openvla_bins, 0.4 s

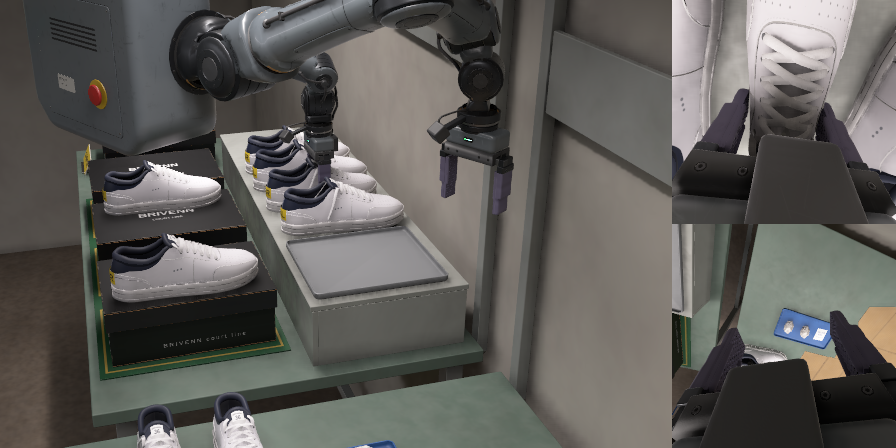R 230 -45 1468, 0 91 41, 72 28 -63, 94. L -42 -106 2183, 0 91 41, 32 39 -86, 72. Base. Camera 1004, 0 -91 -42

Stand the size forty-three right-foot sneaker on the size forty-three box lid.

128 128 128 128 128 128 255 77 117 106 128 129 130 165 128 128 128
